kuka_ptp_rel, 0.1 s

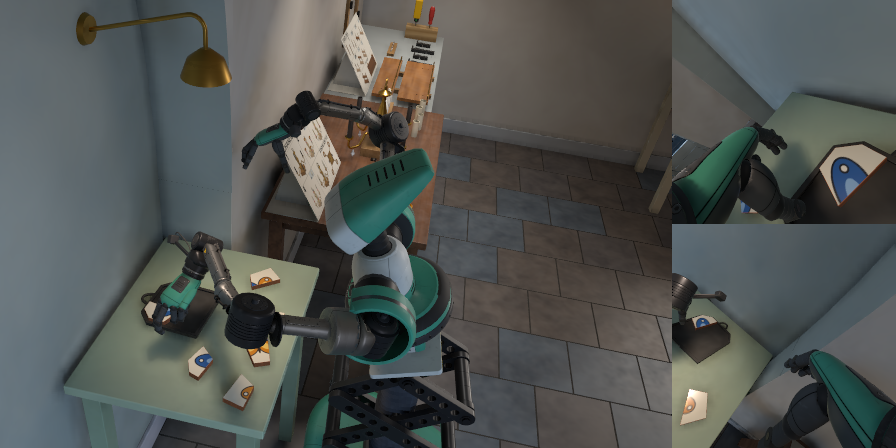R joints 22 120 40 114 115 -83 41, 434 -258 331, -1 0 -100, 100 0 -1, 96, tips 15 -12 123, 21 106 124, 4 106 125, -13 107 122, -28 104 102. L joints 122 22 -104 90 71 -104 125, 603 114 63, 5 3 -100, -47 -88 -5, 75, tips 15 -2 125, 23 -92 126, 6 -92 125, -10 -41 66, -21 -39 59. Torso joints 124. Base. Camera 186 1294 1294, 2 -81 -59, -99 -9 10

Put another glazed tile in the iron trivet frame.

R: PTP_REL {A1 -0.01, A2 0.01, A3 0.01, A4 -0.05, A5 0.01, A6 -0.01, A7 -0.03}
L: PTP_REL {A1 1.13, A2 5.73, A3 -0.83, A4 7.33, A5 -1.97, A6 2.04, A7 -2.91}
L: GRIP(74.6)
